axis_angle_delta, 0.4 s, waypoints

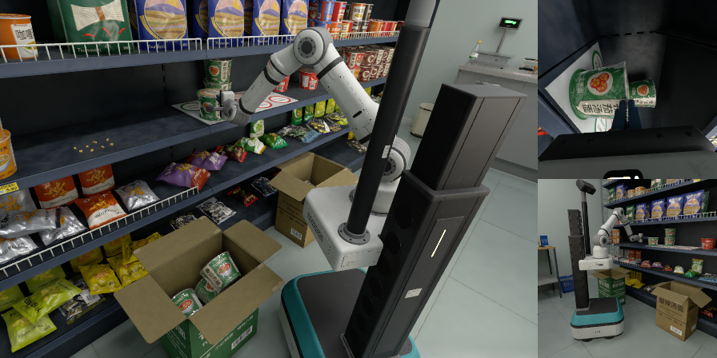R 653 441 940, 98 21 0, 0 0 100, 3. Base. Camera -624 585 1330, 81 -25 -52, -25 -96 8

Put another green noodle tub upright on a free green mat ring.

position: 0.1 0.0 0.0; rotation: -0.62 0.74 0.28 0.5; gripper: 1.6
base: 0.0 0.0 0.0
